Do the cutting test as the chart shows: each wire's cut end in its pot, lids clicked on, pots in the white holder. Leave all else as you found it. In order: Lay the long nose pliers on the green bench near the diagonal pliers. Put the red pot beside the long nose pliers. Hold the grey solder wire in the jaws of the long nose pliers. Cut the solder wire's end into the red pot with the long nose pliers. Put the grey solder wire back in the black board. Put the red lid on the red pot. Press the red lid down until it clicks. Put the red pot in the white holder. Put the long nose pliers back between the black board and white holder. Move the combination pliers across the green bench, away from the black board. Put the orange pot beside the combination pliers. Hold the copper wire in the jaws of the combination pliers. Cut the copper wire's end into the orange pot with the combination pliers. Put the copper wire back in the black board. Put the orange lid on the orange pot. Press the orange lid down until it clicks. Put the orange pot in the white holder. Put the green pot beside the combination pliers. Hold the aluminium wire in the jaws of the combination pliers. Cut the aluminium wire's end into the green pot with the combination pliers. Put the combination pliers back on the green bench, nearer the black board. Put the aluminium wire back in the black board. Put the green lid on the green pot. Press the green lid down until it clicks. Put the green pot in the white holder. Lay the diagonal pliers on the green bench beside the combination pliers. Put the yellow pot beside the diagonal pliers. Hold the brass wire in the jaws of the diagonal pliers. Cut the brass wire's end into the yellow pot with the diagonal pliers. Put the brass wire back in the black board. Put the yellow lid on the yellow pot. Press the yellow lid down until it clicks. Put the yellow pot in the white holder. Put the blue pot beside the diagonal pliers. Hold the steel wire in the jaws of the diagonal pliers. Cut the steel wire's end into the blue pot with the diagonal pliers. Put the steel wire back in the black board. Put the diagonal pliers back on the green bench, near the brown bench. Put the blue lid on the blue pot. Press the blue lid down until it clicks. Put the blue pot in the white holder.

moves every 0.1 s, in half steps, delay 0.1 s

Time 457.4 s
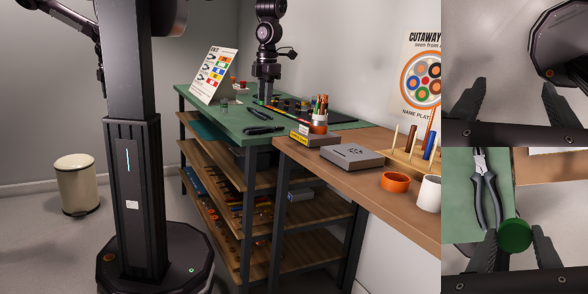C521 R537557500500600500532500405040e528413492 L374577599500600500575500434066e310470584

hold
hold
hold
B505503500
B513508500
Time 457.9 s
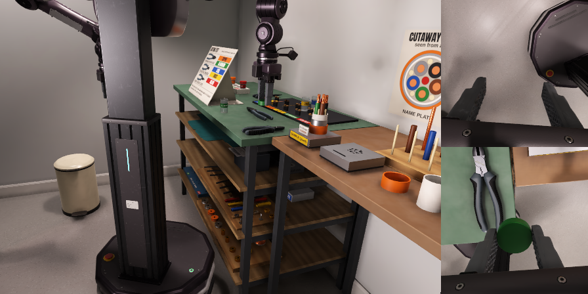C521 R537557500500600500532500405040e528413492 L374577599500600500575500434066e310470584

B522513500
B530518500
B538523501
B545528501
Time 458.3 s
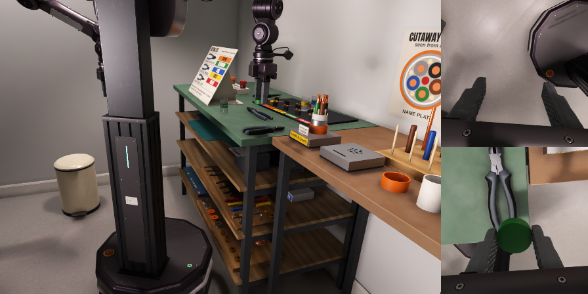C521 R534557509500600501532501405040e524413501 L370576608500600501575501434066e307470594

B550531501
B553532500
B555533500
B556534501
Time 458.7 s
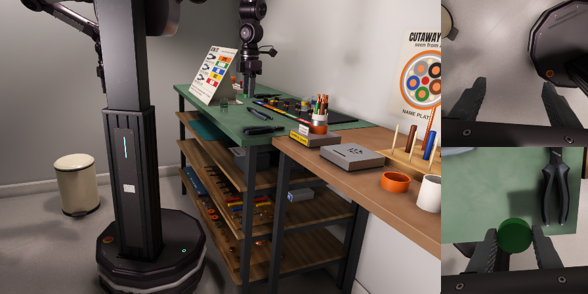C521 R525557533500600500533500405040e516413525 L361577632500600501576500435066e298470617

B556534501
B553532501
B550530500
B545527500
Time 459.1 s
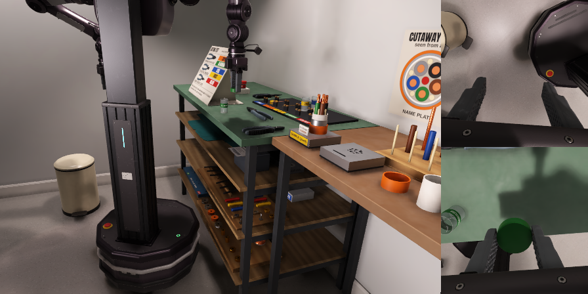C521 R515557561500600500533500406040e506413553 L351577660500600500576500435066e288470644

B538523500
B531518501
B523514501
B514509500
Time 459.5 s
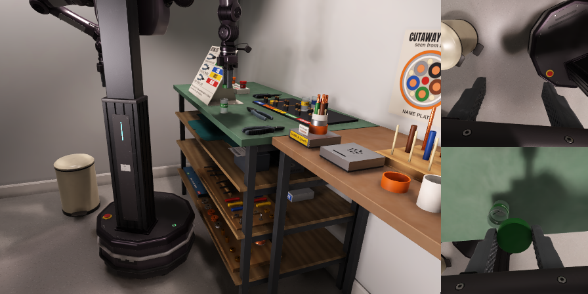C521 R508557581500600500533500406040e499413572 L344577679500600500576500435066e280470663

B505503500
hold
hold
hold
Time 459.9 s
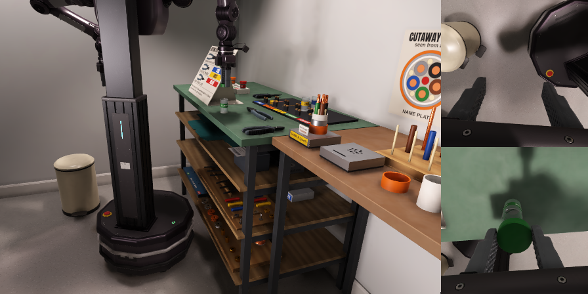C521 R506557584500600500533500406040e497413576 L342577683500600500576500435066e279470667

hold
hold
hold
hold
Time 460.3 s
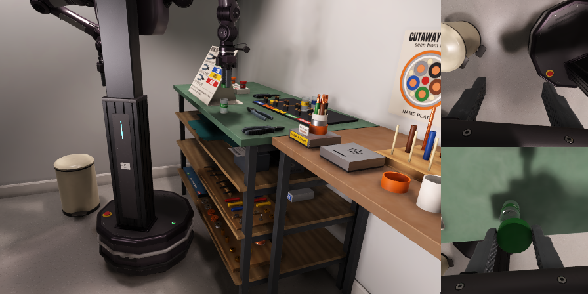C521 R507557584500600500533500406040e497413576 L342577682500600500576500435066e279470667

hold
hold
R498526501e539522511
R494550505e572544525
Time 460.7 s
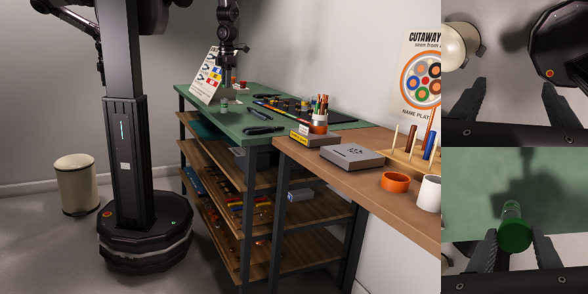C521 R507557584500600500533500406040e497413576 L342577682500600500576500435066e279470667

R495552504e570548529
R498540501e555542527
R497532500e541534520
R496526498e531530515
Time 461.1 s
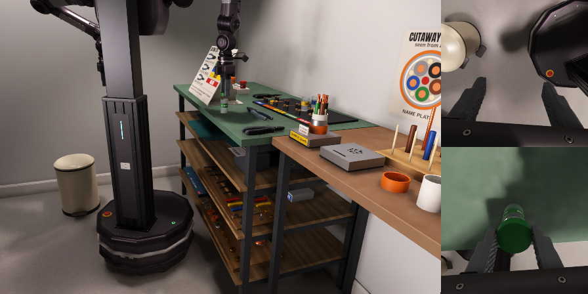C521 R506567585500600500533501406040e511422582 L343577683500600500576500435066e279470667

R497520500
R500514497
R500514497
R499512498
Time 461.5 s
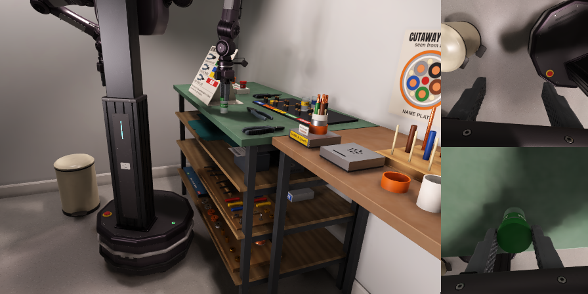C521 R506572585500600500533500406040e516428584 L342577683500600500576500435066e279470667

R499508498
hold
hold
hold
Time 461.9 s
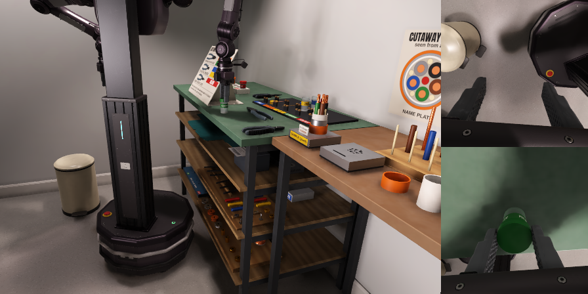C521 R505573585500600500533500406040e517429584 L342577683500600500576500435066e279470667

R502506499500500500510
R502506499500500500508
hold
hold
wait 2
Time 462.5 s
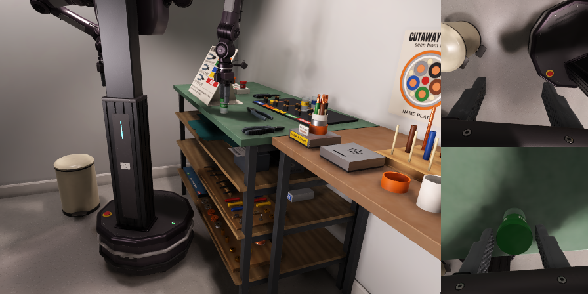C521 R506574585500600500533500406048e518430584 L342577682500600500576500435066e279470667

R497492500
R497484500
R499478498
R499476498
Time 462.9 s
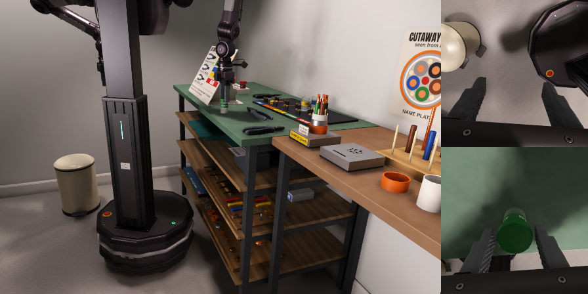C521 R506573585500600500533500406048e517428584 L342577683500600500576500435066e279470667

R499482498
hold
R500498497
hold
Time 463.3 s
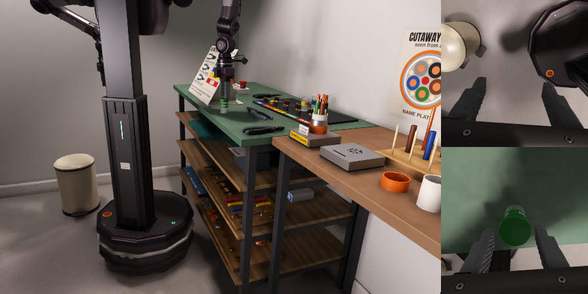C521 R506569585500600500533500406048e514424584 L342577683500600500576500435066e279470667

hold
hold
R499500498500500500464
hold
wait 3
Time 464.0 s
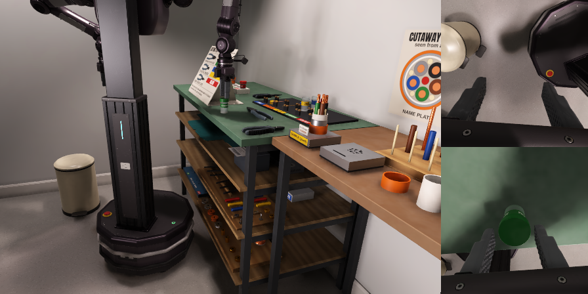C521 R506569585500600500533500406040e514424584 L342577683500600500576500435066e279470667

hold
hold
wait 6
R499504498
R499510498
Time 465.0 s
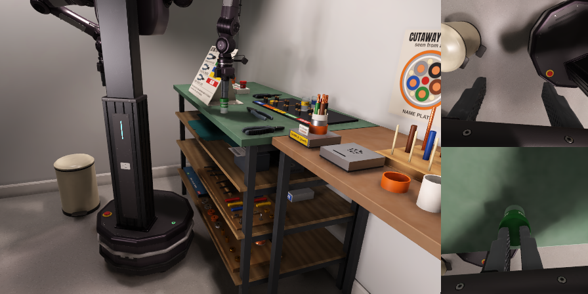C521 R506569585500600500533500406012e514424584 L342577683500600500576500435066e279470667

R499514498
R500516500
R500518500
R502522499
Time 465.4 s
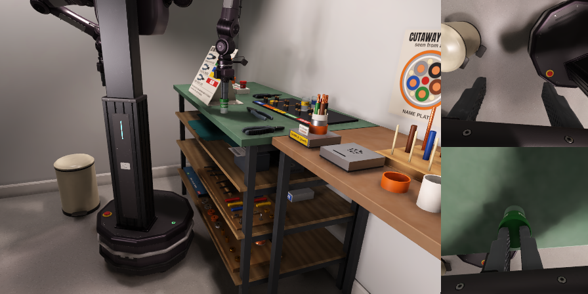C521 R505571585500600500533500406012e516426584 L342577683500600500576500435066e279470667

R502526499
R502528499
hold
hold
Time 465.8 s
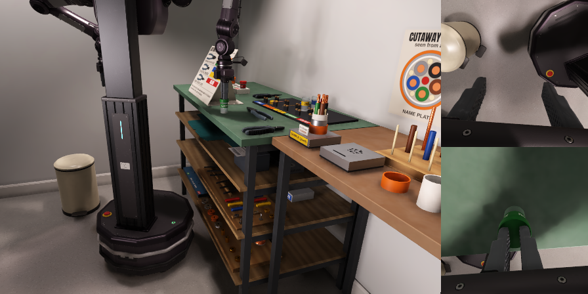C521 R505571585501600500533500406012e516427584 L342577683500600500576500435066e279470667

R502508499
R500492500
R500490500
hold
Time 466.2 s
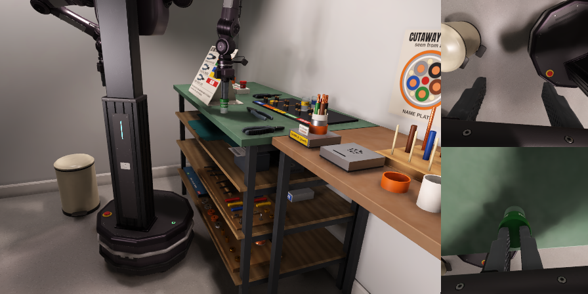C521 R506570585500600500533500406012e515426584 L343577682500600500576500435066e279470667

hold
hold
hold
hold
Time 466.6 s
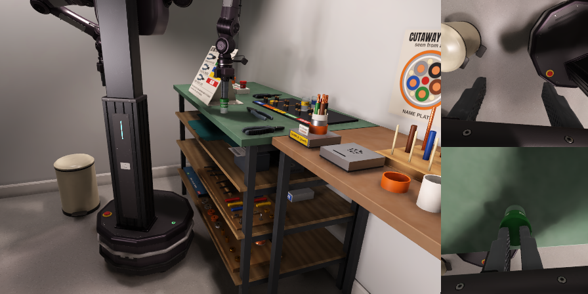C521 R505570585500600500533500406012e515425584 L342577683500600500576500435066e279470667

R500500497500500500540
hold
hold
hold
hold
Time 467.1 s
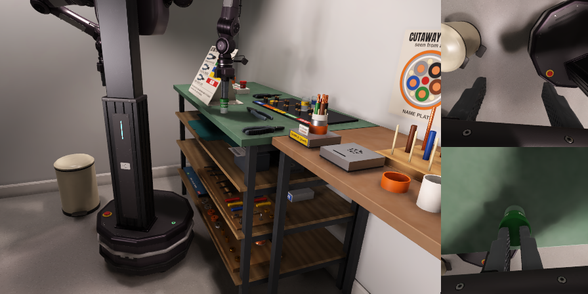C521 R506570585500600500533500406012e515425584 L342577683500600500576500435066e279470667

hold
hold
hold
hold
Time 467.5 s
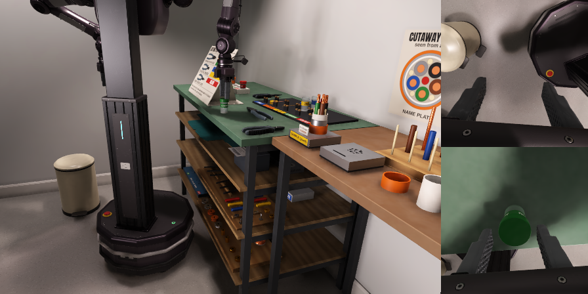C521 R506570585500600500533500406052e515425584 L342577683500600500576500435066e279470667

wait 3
R499504498
R499510498
R500516500
R502518499
R500514497
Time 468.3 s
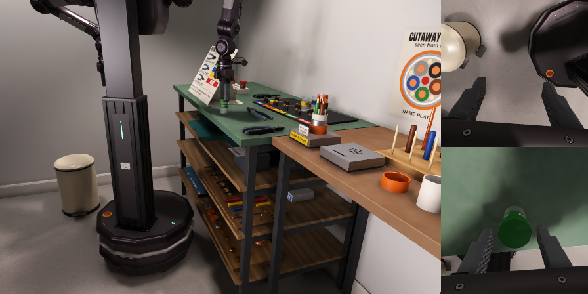C521 R505572585500600500533500406052e516427584 L342577683500600500576500435066e279470667

R499506498
hold
hold
R499500498
R499500498500500500460
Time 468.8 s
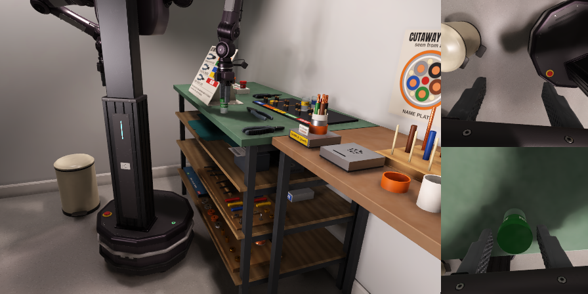C521 R506574585500600500533500406052e518429584 L342577683500600500576500435066e279470667

R499500498500500500460
R499500498500500500460
hold
R499500498500500500460
hold
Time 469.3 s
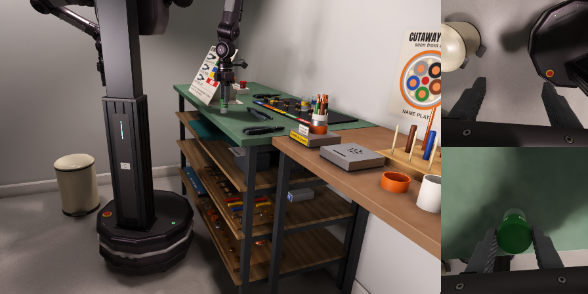C521 R505574585500600500533500406040e518429584 L342577683500600500576500435066e279470667

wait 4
R500476497
R500452497
R499436498
R497430500e464430531
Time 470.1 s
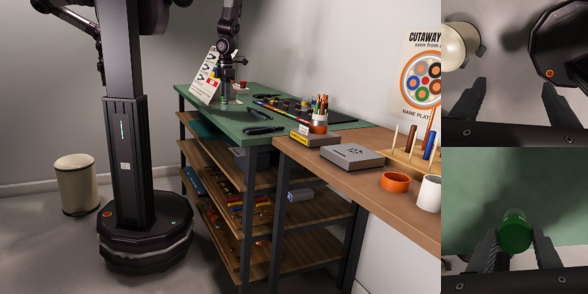C521 R506569585500600500533500406040e514424585 L343577682500600500576500435066e279470667

R497438500e476440549
R498454501e486456549
R500474500e492478528
Re498494510
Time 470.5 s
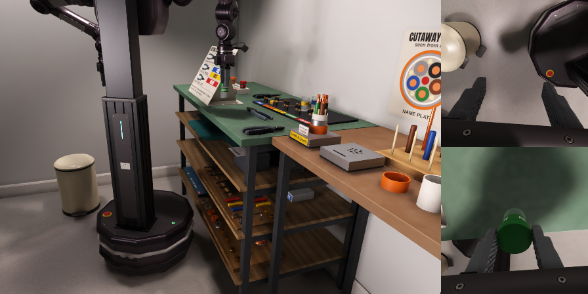C521 R505555585500600500533500406040e508411593 L342577683500600500576500435066e279470667

hold
hold
hold
hold
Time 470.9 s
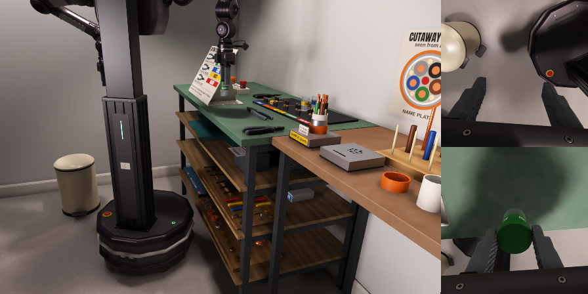C521 R506554585500600500533500406040e508410594 L342577682500600500576500435066e279470667

R499496498 L500496500
R499484498e499484498 L499482498e500484500
R500466497e499466498 L499466498e500466500
R500454497e497454503 L500454497e499458498
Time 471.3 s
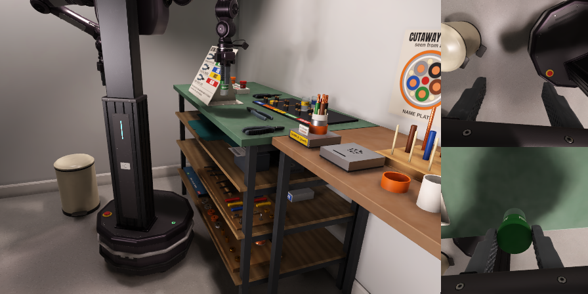C521 R505553585500600500533500406040e507408594 L342575683500600500576500435066e279468667

R500450497e494452505 L500450497e497458497
R499454498e496456501 L499454498e499458498
R499458498e500460500 L499458498e500458500
R499460498e502462499 L499460498e501460502
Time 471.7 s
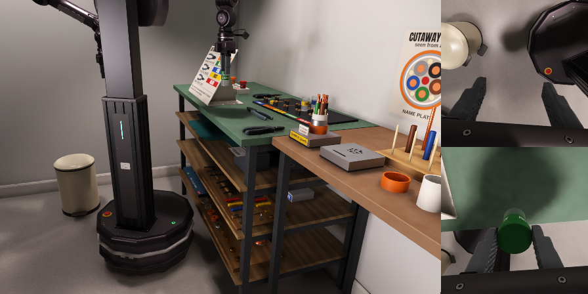C521 R506542585500600500533500406040e506398595 L342564683500600500576500435066e279459666

R500466497e506466498 L500466497e501462502
R500478497e510478494 L500478497e502468506
Re509492495
hold
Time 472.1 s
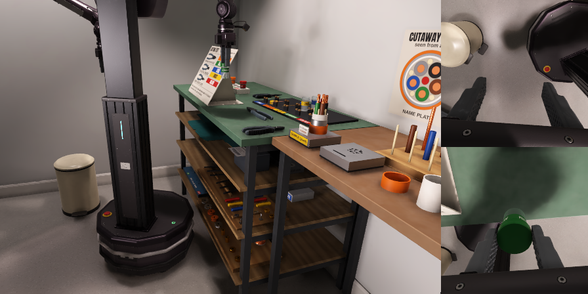C521 R506535585500600500533500406040e508390594 L342557682500600500576500435066e279451667

hold
hold
hold
L499498498 B501502498
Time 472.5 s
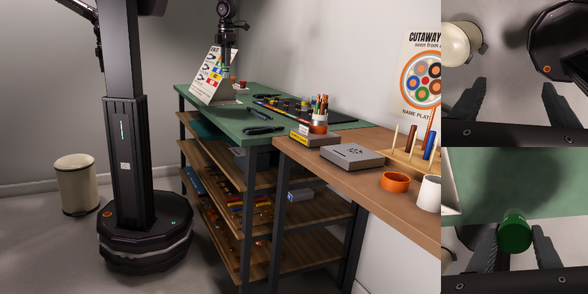C521 R506535585500600500533500406040e508390594 L343557683500600500576500435066e279450667

B505511490
B511525478
B518538467
B522546460
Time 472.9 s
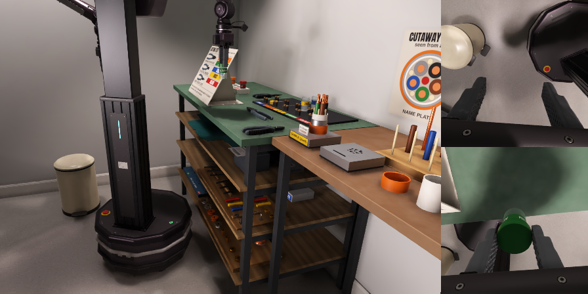C521 R502536584499600500530500405040e503390594 L342556687499600501574501432066e276450674

B524550458
B523548459
B519540465
B513528475
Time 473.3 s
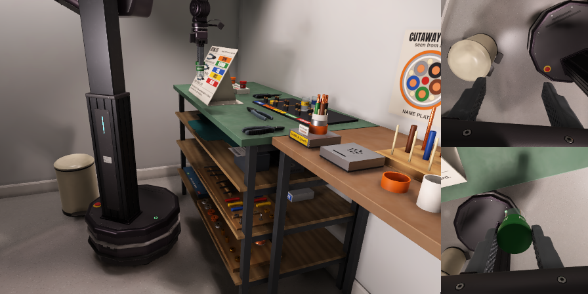C521 R476534588501600500518499402040e481390596 L330558710501600500565500424066e266450703

B507514487
hold
hold
hold
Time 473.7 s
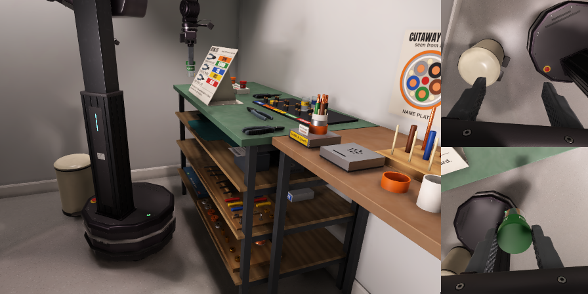C521 R469535589500600500513500401040e473391597 L329557718500600500561500420066e264450716

hold
hold
hold
hold
